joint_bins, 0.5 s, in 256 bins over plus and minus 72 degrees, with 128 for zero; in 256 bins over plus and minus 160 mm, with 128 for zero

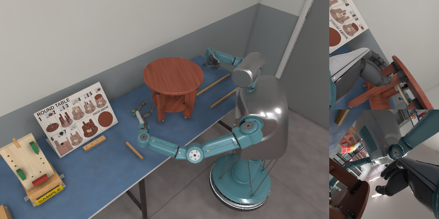R joints 2 70 26 98 -6 102 7, 388 -343 261, 41 89 21, -91 42 1, 32, tips 15 24 124, 21 70 125, 4 70 125. L joints 78 22 -29 46 -45 71 -163, 688 131 257, -39 -88 27, -91 41 3, 32, tips 15 -24 124, 21 -70 125, 4 -70 125. Torso joints 134. Base. Camera 390 1117 1216, 15 -70 -70, -97 -22 2

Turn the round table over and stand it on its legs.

done
